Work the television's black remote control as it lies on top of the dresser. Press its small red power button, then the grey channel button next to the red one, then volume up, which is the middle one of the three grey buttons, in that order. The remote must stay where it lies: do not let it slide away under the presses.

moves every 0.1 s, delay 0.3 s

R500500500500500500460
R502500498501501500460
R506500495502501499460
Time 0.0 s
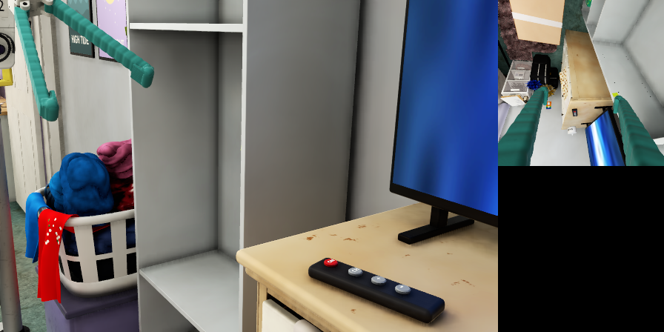C515 R429535504564563455570477567190e243503514

R512500490504503499500
R517500484505505498500
R521500480506506498460
R523501478507507497460
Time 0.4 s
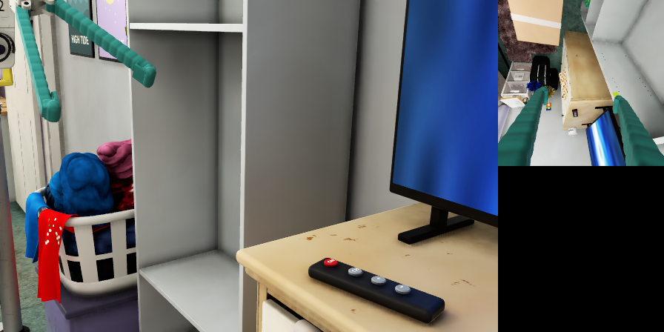C515 R430535502563564456571475566186e244503516

R525501477507507496460
R527502475507508496460
R529501472508509496460
R533502470509510496460
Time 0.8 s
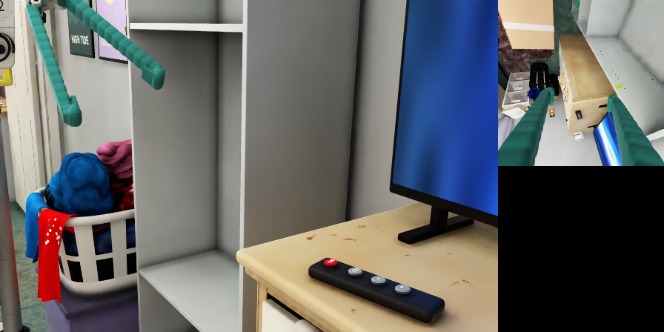C515 R438535495561567458575467557157e250500528

R533502469510511495460
R534503469510512494460
R534503468509512495460
R534504468509512495460
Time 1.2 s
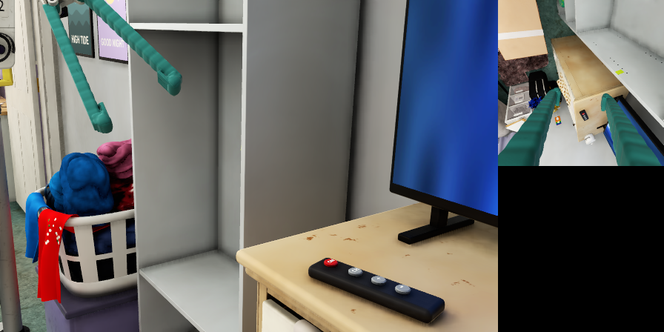C515 R452536482559571461580455540116e264496537

R534504468509512494460
R534504468509512494460
R534505468509513494460
R534505469509513494460
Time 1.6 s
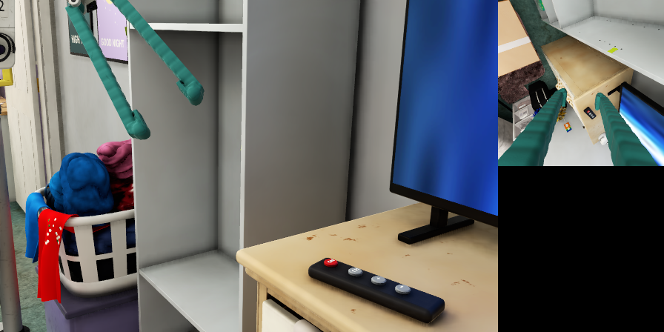C515 R467538469558573463582445518080e283493538

R534505469508513494460
R534506468509513494460
R534507468509513493460
R533506468509513493500
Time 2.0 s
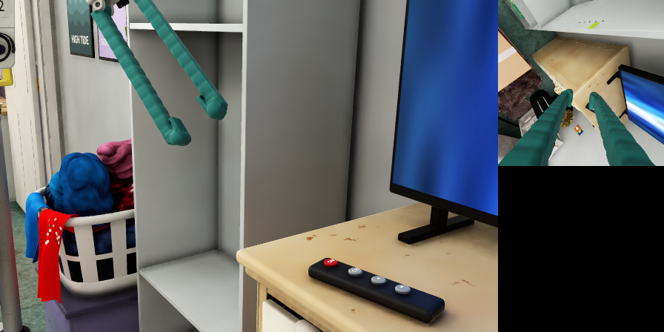C515 R481540455556575465578438495044e301492534

R534507469509513493500
R534509469509513493500
R534509470510514493500
R533509469510514493500
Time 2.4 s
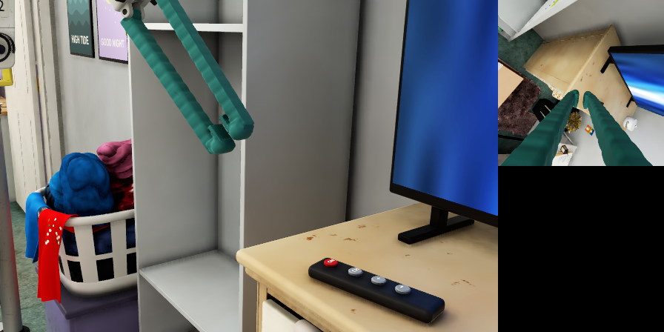C515 R494542443556575465572435474013e319492527

R534511468510514492500
R533511469509514492500
R533513470509514492500
R530513473509513493500
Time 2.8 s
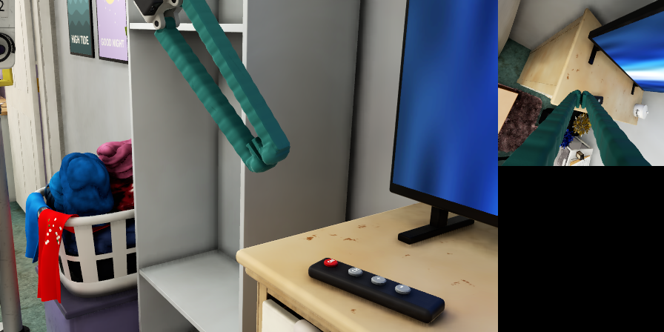C515 R508546430555576467559436450000e336495518

R524511477508511494500
R518508483505508495500
R512506489503506496500
R506503494
